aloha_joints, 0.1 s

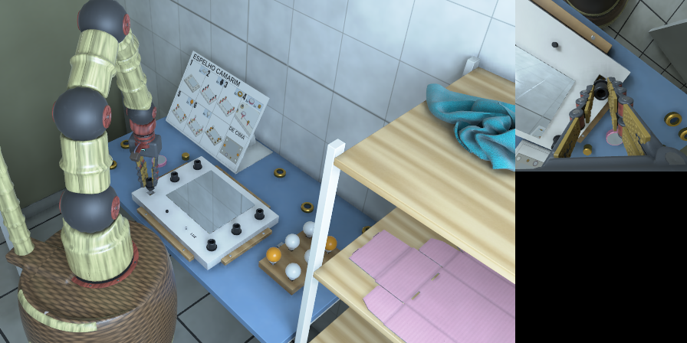R joints -18 14 36 109 1 20 4, 455 136 89, 1 1 -100, -22 97 1, 23. Torso joints 296. Base. Camera -645 -665 1307, 70 27 -66, 40 -92 5
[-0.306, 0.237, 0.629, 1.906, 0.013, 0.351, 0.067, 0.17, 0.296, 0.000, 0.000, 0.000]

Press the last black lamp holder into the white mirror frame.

[-0.307, 0.241, 0.636, 1.910, 0.002, 0.340, 0.078, 0.11, 0.296, 0.000, 0.000, 0.000]
